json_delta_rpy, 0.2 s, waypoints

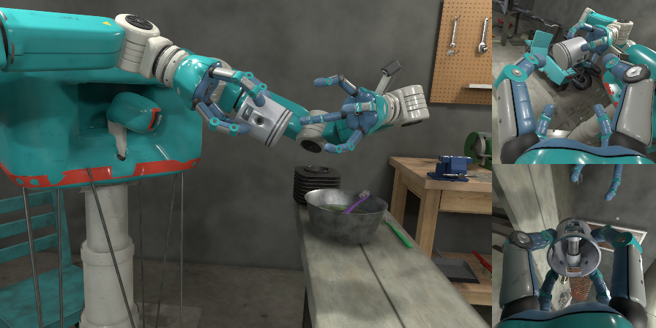R 465 67 286, 71 55 -45, 68 -35 65, 54, tips 0 -37 122, 37 0 122, 0 30 122, -30 0 122. L 487 214 281, -18 -98 -7, -27 -2 96, 96, tips 0 55 123, 54 0 123, 0 -54 123, -55 0 123. Camera 888 -312 331, -74 64 -21, 65 76 4

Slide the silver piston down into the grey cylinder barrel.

{"right": {"position": {"x": -24.8, "y": 14.1, "z": -3.0}, "rotation": {"roll": 6.1, "pitch": -8.0, "yaw": 11.6}, "grip": 0.31, "thumb": {"thumb_x": 0.0, "thumb_y": 37.0, "thumb_z": -18.0}, "index": {"index_x": -49.0, "index_y": -8.0, "index_z": -32.0}, "middle": {"middle_x": 10.0, "middle_y": -36.0, "middle_z": -21.0}, "ring": {"ring_x": 36.0, "ring_y": -11.0, "ring_z": -20.0}}, "left": {"position": {"x": -27.6, "y": 17.4, "z": 1.5}, "rotation": {"roll": -0.8, "pitch": 9.9, "yaw": -5.6}, "thumb": {"thumb_x": 0.0, "thumb_y": -0.3, "thumb_z": 0.7}, "index": {"index_x": 0.4, "index_y": 0.0, "index_z": 0.0}, "middle": {"middle_x": 0.0, "middle_y": -0.4, "middle_z": 0.0}, "ring": {"ring_x": -0.3, "ring_y": 0.0, "ring_z": 0.0}}}
